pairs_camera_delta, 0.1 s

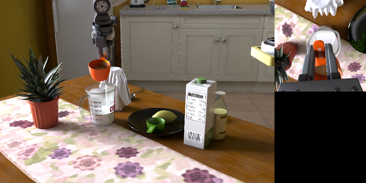R -114 -123 1143, 0 83 56, 98 12 -17, 16. Camera 1265, -1 -94 -34

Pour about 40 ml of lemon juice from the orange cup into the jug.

position x=-2 y=+1 z=+15 rotation rx=+3.7 ry=-0.2 rz=+0.5 grip=-16
